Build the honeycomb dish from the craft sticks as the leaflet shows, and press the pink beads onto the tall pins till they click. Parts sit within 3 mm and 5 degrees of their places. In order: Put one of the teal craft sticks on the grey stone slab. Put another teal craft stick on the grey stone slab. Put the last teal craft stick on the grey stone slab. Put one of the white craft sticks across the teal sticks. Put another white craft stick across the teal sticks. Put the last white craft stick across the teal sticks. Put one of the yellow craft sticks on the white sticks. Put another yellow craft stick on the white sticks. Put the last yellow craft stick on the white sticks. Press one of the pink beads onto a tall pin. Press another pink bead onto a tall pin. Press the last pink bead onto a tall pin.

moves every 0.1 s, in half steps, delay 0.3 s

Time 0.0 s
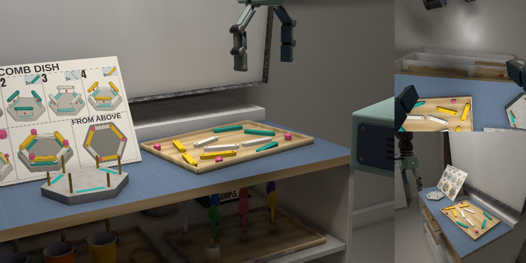C515 R534537499500600500430500428138e579416443

hold
B504499497
B514496488
B527492476
B539488465
B549485457
B556483452
B559482448
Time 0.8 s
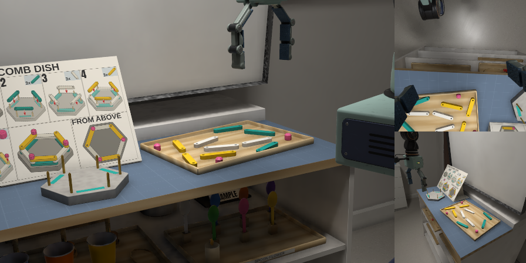C515 R533537512500600500426500433138e575416454

B558482449
B555483451
B548485457
B538488466
B527492476
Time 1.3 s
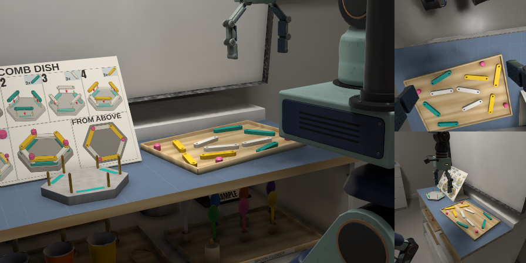C515 R537537551500600500415500448138e567416486

B514496488
hold
hold
hold
hold
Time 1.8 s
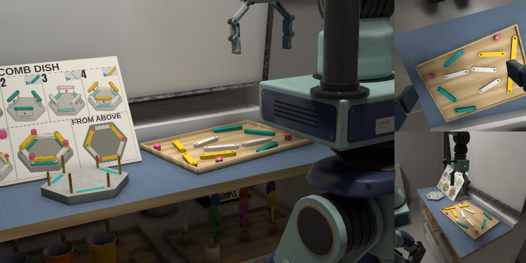C515 R541537567500600499411500454138e566417500

hold
hold
R500512512500496500500
R501526526500492500460
R503542544500488500460
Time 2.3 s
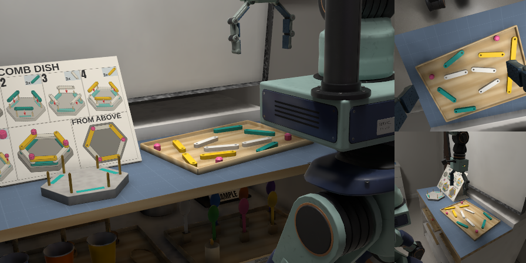C515 R541537567500600500411500454138e566416500

R503554556500482500460
R504566571500476500460
R503572577502472500460
R504576581502470500460
R504576581502470500460
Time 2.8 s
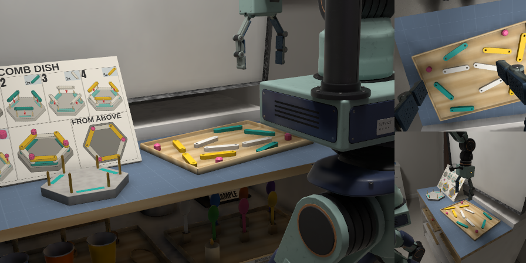C515 R541549579500600499418499442101e562422516

R504578581502468500460
R503578579502468502473
R502572573502472502500
R503566567502476502500
R501554557504480499500
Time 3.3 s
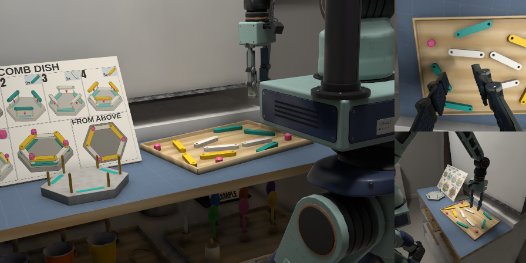C515 R542570601500600499438499421030e560438542

R503544544504486499500
R502532530502490500500
R502522520
R500510510502498502500
hold
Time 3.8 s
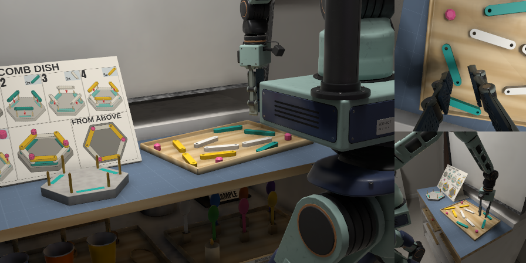C515 R543584615500600499452499412030e560453554

hold
hold
R503510504
R507524505
R509538504
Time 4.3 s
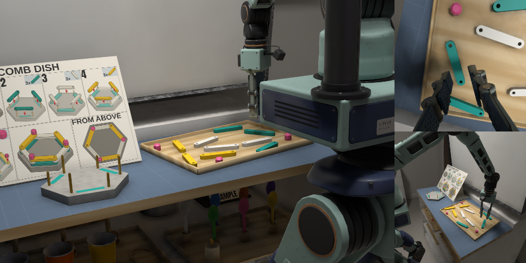C515 R543586616500600500453500412030e561454555

R509544504
R507540503
R502534502
R500526500
R500518500
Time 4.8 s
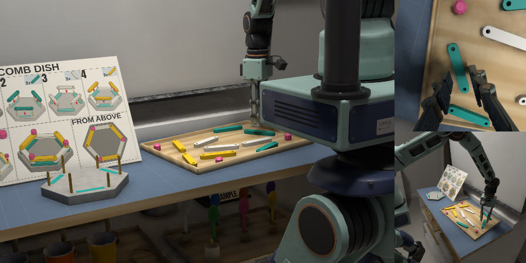C515 R544595617500600500453500412030e561460559

R500510500
hold
hold
R500498498500500500470
hold
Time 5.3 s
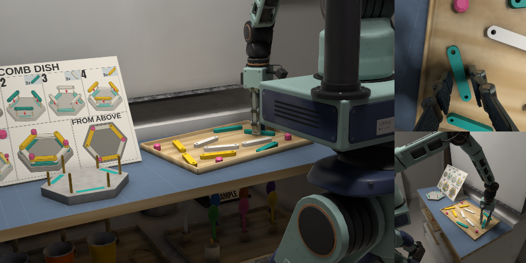C515 R544599617500600500453500412030e561463561

R500500500
hold
hold
hold
hold
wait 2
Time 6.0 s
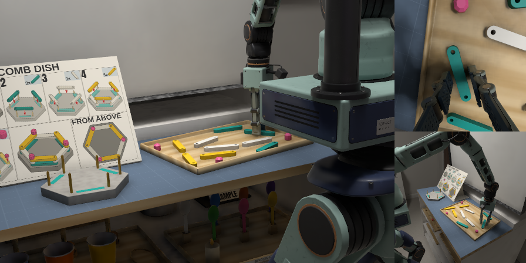C515 R544599617500600500453500412018e561463561

hold
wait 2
R500484500
R500464500
R495438497
R487422488500502500500
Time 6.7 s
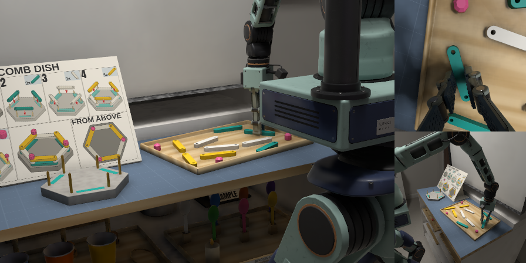C515 R544599617500600500453500412017e561462560

R465420470500504498500
R444432452498504498500
R424456438498504498500
R419478433498504500500
R417492431500506500500
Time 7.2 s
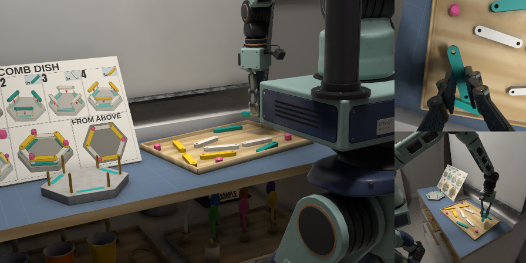C515 R538579611500600501451501413017e558448550

R414498427500506500500
R412500426498506500500
R412500428498506502500
R415500429498506502500
R414500427500504500500
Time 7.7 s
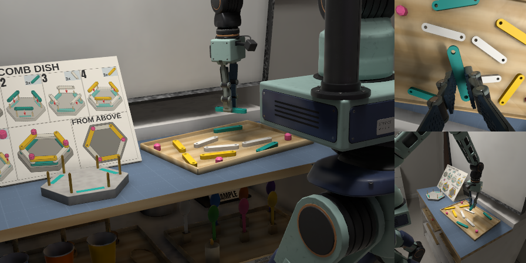C515 R515576591501600500447501415017e545442540

R414500427500504500500
R416500427498506500500
R414500427498506502500
R414500427500506502500
R414500427500506500500
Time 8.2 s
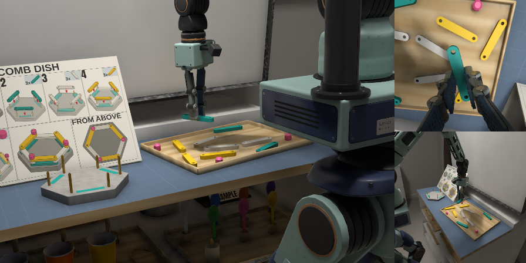C515 R494576574500600500443500418017e532440530

R414500427498506500500
R414502427
R416504429500504502500
R421506432500504502500
R427506439500504500500
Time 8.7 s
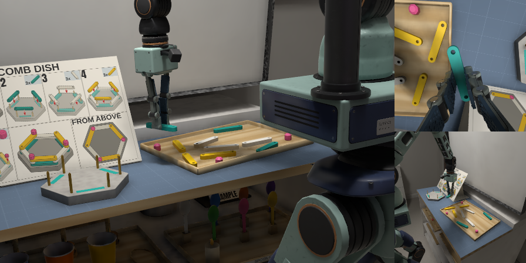C515 R471576554500600500438500421017e520442520

R438510447
R451510459500502502500
R465510470
R478508482
R490506492
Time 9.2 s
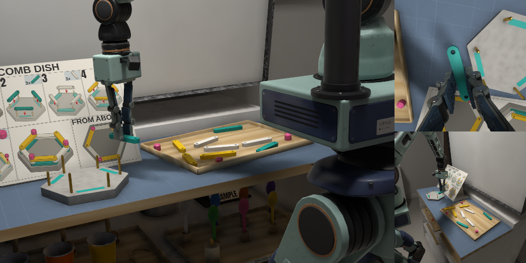C515 R452578537501600500436500423017e509448512

R498502498
hold
R500500500500502500500
hold
hold
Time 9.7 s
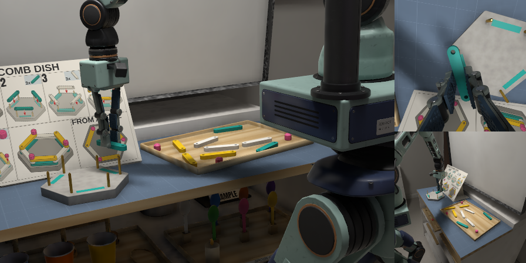C515 R448580534499600500436500424017e508449511

R487506505500498500500
R477514507500496500500
R483516505500496498500
R494512501500498500500
R500508500
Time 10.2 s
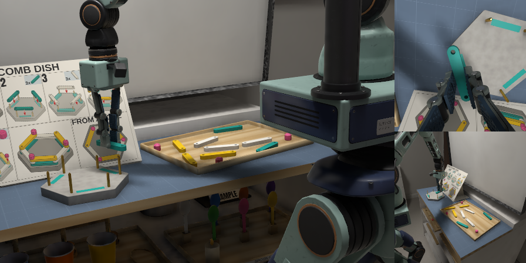C515 R446581534500600500436500424017e506451511

R502512500
R500516500
R500516500
R500516500
R500516500
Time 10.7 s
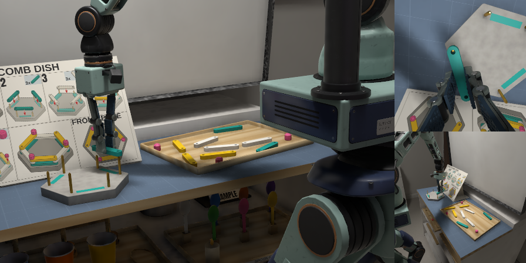C515 R445584535500600500437500423017e504454512

R500524500
R500530500
R500530500
R500526500
R500520500
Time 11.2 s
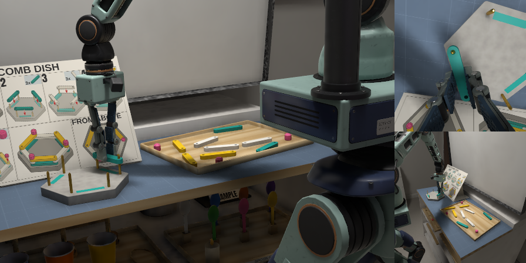C515 R445590535500600500436500423017e502457513

R500512500
hold
R500502500
hold
hold
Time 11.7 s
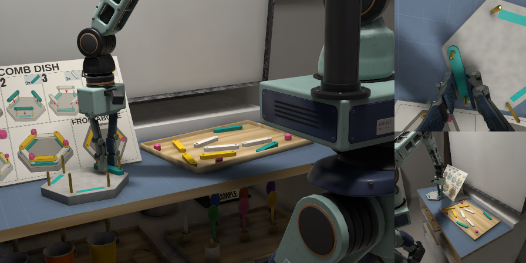C515 R445595535500600500436500423017e501460513

R500502500500500500512
hold
hold
hold
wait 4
R500492500
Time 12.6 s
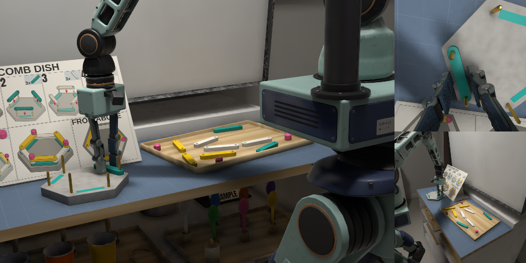C515 R445595535500600500436500423029e501460513

R500476500
R500454502
R503432504
R518428521500504500500
R543444551500508500500
R562468575500510500540
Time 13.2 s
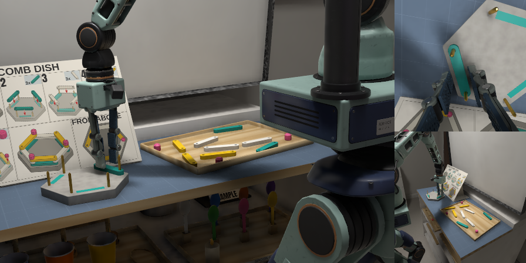C515 R445588535500600500436500423029e504454512

R569486582502512500540
R572496584502512500540
R570498584502512500540
R570500586502512500540
R572500586502514502540
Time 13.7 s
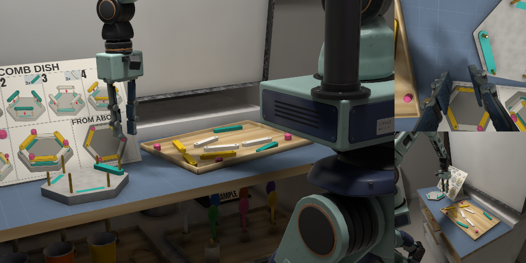C515 R459578551499600501430500428042e515446519

R572500584502514502531
R570500584502514502500
R570500586502514500500
R570500584502514500500
R572500584502514502500
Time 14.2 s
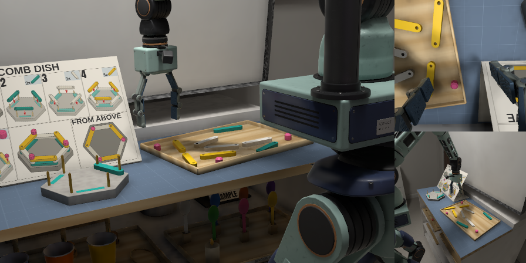C515 R480577577498600503421500438107e525445530

R572500584502514502500
R572500586502514502500
R570502584502514502500
R569508582502514502500
R569512582502512502500
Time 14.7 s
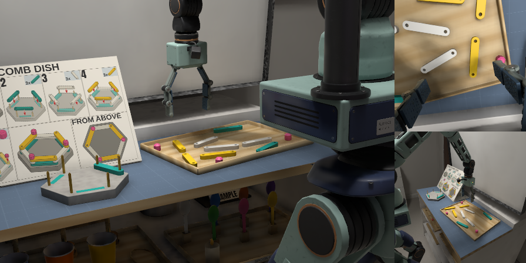C515 R497577597498600505414500448107e534448541

R567520578502510502500
R559528572502510502500
R549534560502508500500
R538536546502506500500
R527534531502506502500
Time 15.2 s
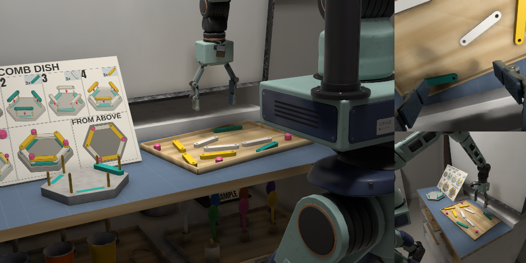C515 R515581620496600506409499458107e543457553

R516528519
R508518509502502500500
hold
hold
hold
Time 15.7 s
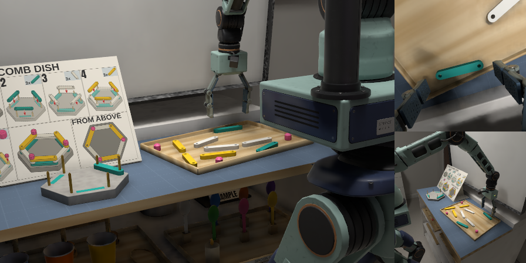C515 R523589629496600507407499463107e546466558

R500500500
R500506502
R500514502
R500522502
R500526502
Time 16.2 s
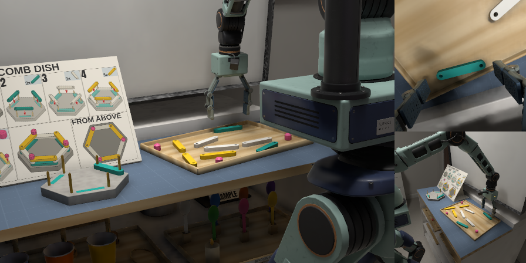C515 R523590629497600507407499463107e546466558

R500530502
R500528502
R498522502
R498516502
R500512500
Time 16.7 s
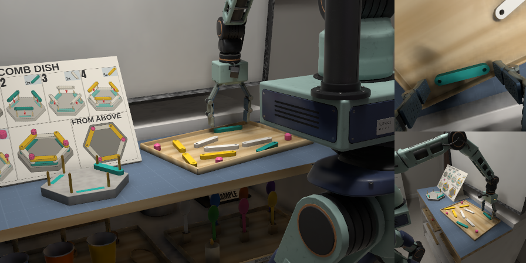C515 R523597630497600507407499463107e545471561

R500510500
R500506500
hold
hold
R500500500500500500460
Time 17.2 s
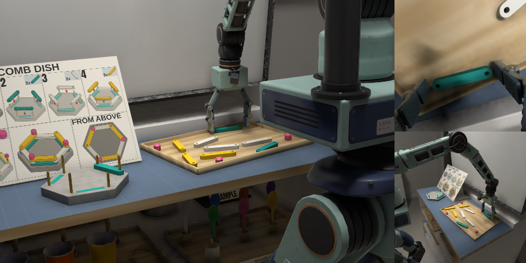C515 R523600630497600507407499463107e545473561

R500500500500500500460
R500500500500500500460
R500500500500500500460
R500500500500500500490
R500500500500500500490
R500500500500500500490
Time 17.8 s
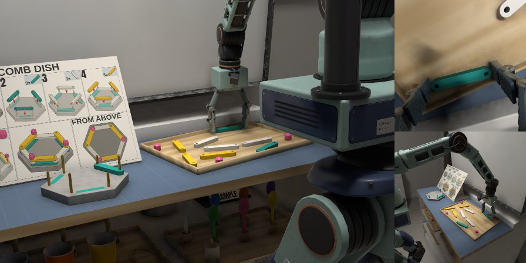C515 R523600630496600507407499463097e545473561

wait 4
R500484500
R500466498
R496440493
R489426484
R474424460
R458440435
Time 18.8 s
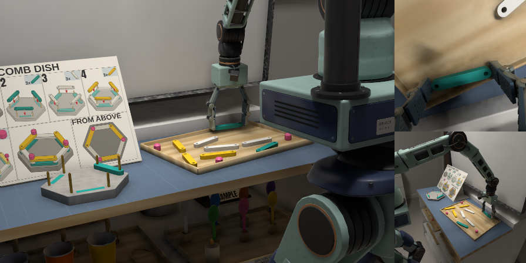C515 R523593630496600508407499463097e545468559

R445462419
R440480412
R439494408
R439498408
R438500406
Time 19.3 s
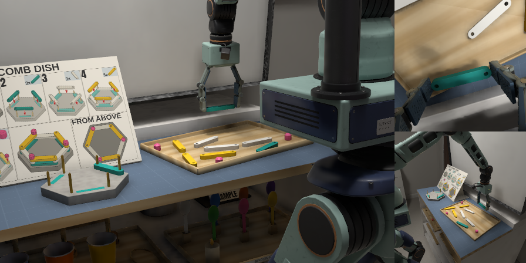C515 R511580612497600508407500463097e540451547

R438500406
R437500409
R439500408498502500500
R439500408
R439500408
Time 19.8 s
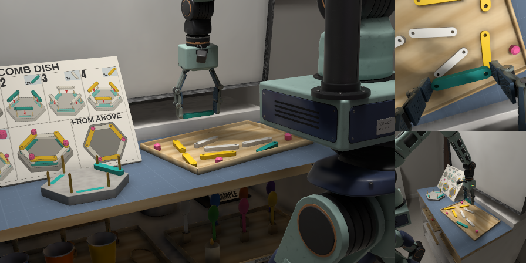C515 R495579587497600508407500463097e530444533

R439500408
R439500408
R439500408
R436500407
R436500407
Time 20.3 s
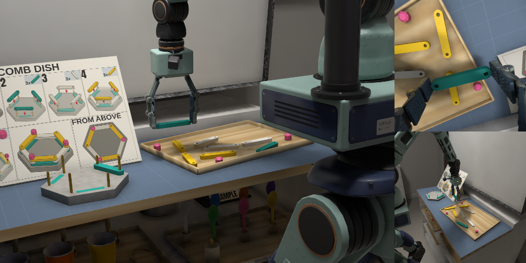C515 R480579564497600507407500464097e520441519

R439500408
R438500406
R439500408
R438502406
R439504408498502502500
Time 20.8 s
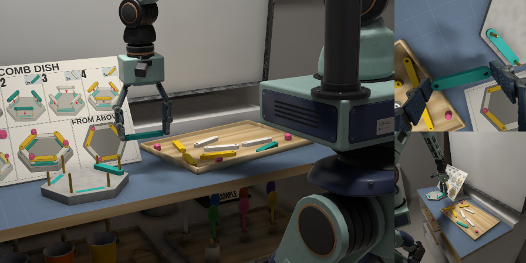C515 R464579539497600507407500464097e512441503

R442506414
R448508423
R458510435
R465510448
R476510464500500500500
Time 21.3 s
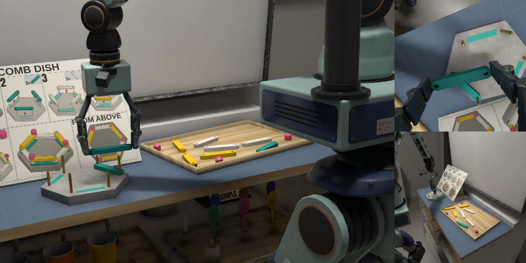C515 R448580515497600507406499465097e505445489

R483508477
R491506487
hold
hold
hold
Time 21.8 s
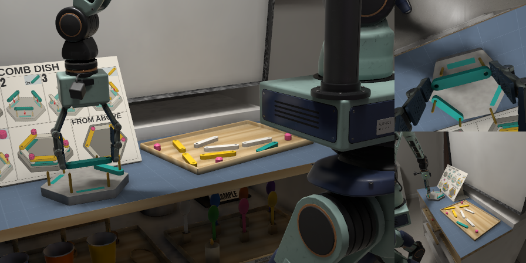C515 R441583504497600507406499465097e501449484

R500502502
R501508504
R500512502
R500514500
R500514500
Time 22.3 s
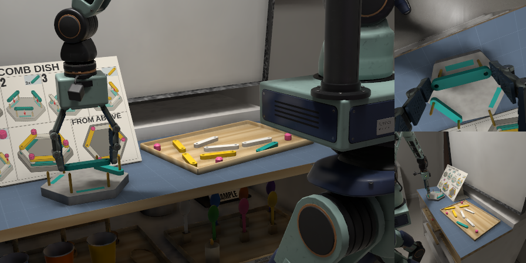C515 R441584504497600507406499465097e501449484

R500516500
R500518500
R500518500
R500522500
R500528500
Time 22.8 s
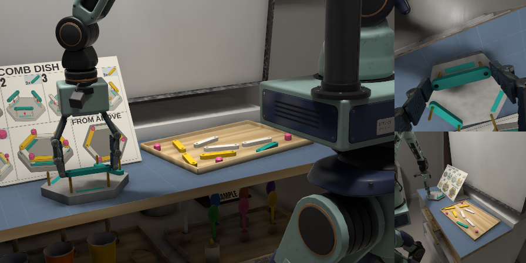C515 R441588504497600507406499465097e499452485

R500530500
R500526500
R500520500
R500512500
R500506500
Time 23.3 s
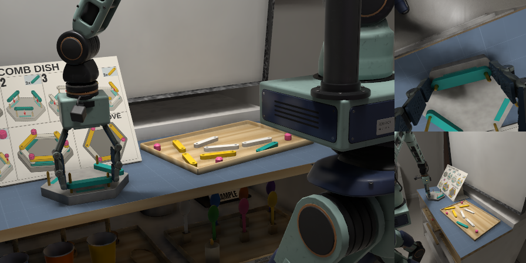C515 R441595504497600507406499465097e496456485

hold
hold
R500502500500500500512
hold
hold
hold
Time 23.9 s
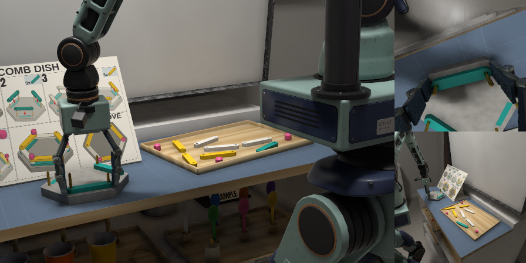C515 R441596504497600507406499465097e495458485

hold
hold
R500492500
R500476500
R502456502
R505436503500502500500
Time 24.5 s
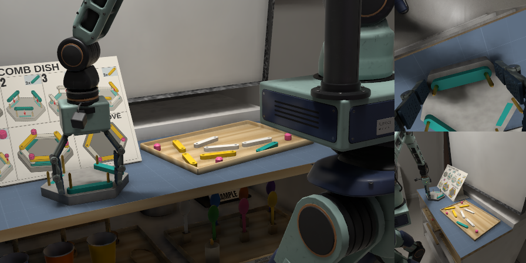C515 R441596504497600507406499465109e496457485

R524434518500508500500
R555450538498514500500
R578470556498518500460
R584486561498520500460
R585496560498522498460
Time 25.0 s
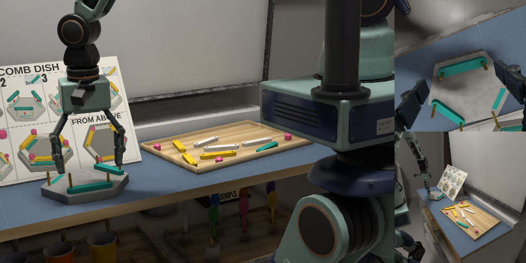C515 R444583507496600507405499469109e504446486

R588500562498524498500
R588500564498524498500
R588500564498524500500
R588500562498526500460
R588500562498526498460
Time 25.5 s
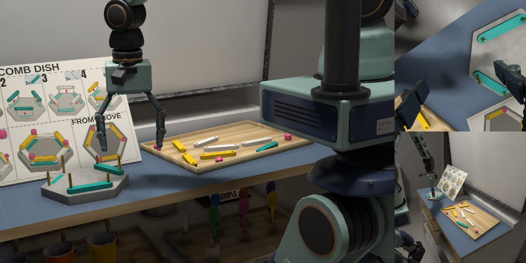C515 R467580523497600506401498488108e514437496

R588500562498526498460
R588500562498526498460
R588500562498526498500
R588500562498526498500
R588500562498526498500
